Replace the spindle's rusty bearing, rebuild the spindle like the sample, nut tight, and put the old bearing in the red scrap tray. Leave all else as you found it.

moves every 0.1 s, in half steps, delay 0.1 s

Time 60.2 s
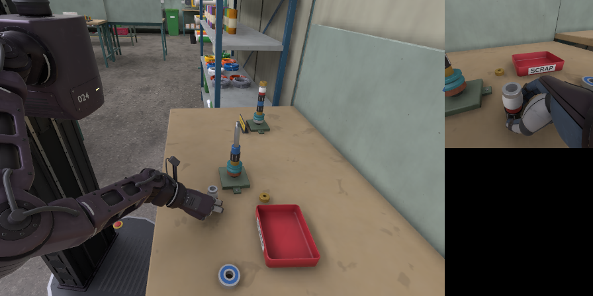C534 R494625360532574559588500452030t512517604i520560605m505560605r492536547l482535543e431568291

Rt500495500i500506500r500499503l500499504
Rr500499506l500499503
Rt501500500
Rl500500501
Rr500500502l500500501
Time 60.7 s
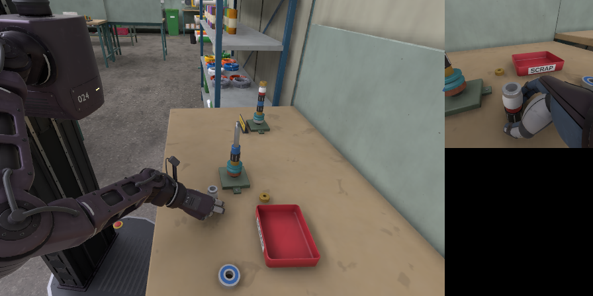C534 R494625360532574559588500452043t512511604i520567605m505567605r492534554l482533547e430568291

Rl500500501
Rl500500501
Rl500500501
Rl501499502
Rt500497500i500504500m500504500
R496494496t500488500i500513500m500513500
R491488486i500512500m500512500l500500501
R483476468
R473466455
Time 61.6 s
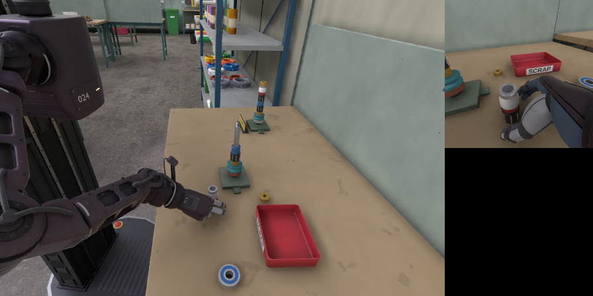C534 R493624358532574559588500452065t513501605i520579606m505578605r492534555l482532550e429567290

R476460457
R486460474500498500500
R503460503500494500500
R517458526500492500500
R534454552500488500500e551484519
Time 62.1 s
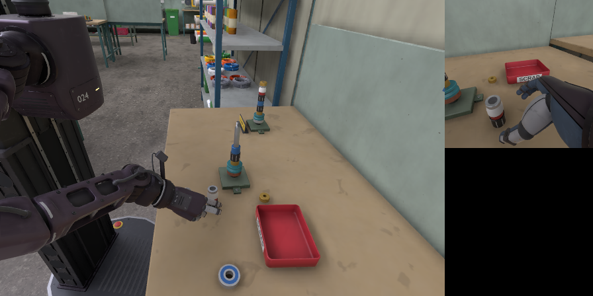C534 R490614352531574560589500454068t513499604i520580606m505580605r492534555l482532550e423559283

R546456571500484500500e568486529
R557462583500480500500e580490542
R559472588500480500500e579492547
R552490579500482500500
R543508568500486500500
